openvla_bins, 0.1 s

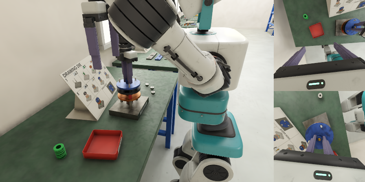R -48 -57 914, 5 88 47, 63 33 -70, 28. L -97 -108 553, 5 88 47, 29 -46 84, 128. Base. Camera 1394, -5 -88 -47

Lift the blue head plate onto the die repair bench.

128 120 124 128 128 128 2 128 128 128 128 128 128 255 128 128 128
